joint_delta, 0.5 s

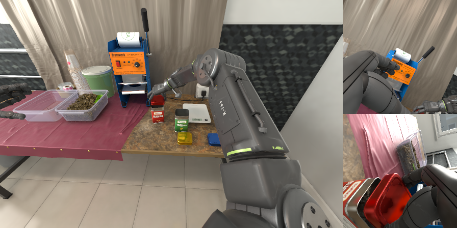R joints -54 146 -3 58 -140 -41 -125, 667 -449 152, 44 -21 -87, 56 82 8, 77, tips 12 -5 104, 20 85 106, 6 84 105, -9 36 47, -19 35 42. L joints 56 17 -18 88 95 -55 28, 588 24 350, -21 -97 -16, -88 25 -39, 81, tips 13 10 103, 18 -89 104, 3 -89 105, -11 -90 102, -24 -88 86. Torso joints 574. Camera 120 -60 513, 61 -55 -57, -67 -74 0

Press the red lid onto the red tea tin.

R453507505462509483528485t503543497i499477503m499476498r500500500l500500500 L500500500501500500500500
